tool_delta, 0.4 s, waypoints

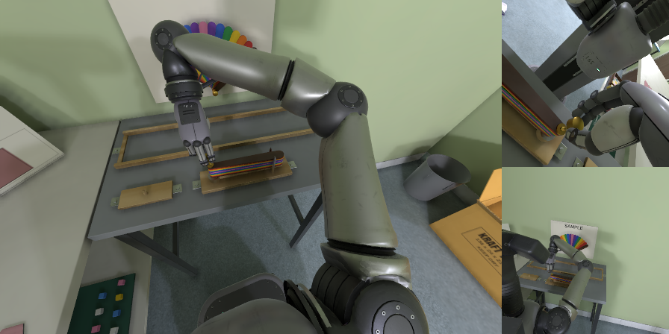R -95 291 258, 0 100 0, 25 0 -97, 12, tips 13 26 104, 20 51 105, 6 51 105, -8 36 47. Base. Camera 389, 0 79 61, 100 0 0

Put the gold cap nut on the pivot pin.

R500499504494502500488t501507498i499496499m500497499r500500500
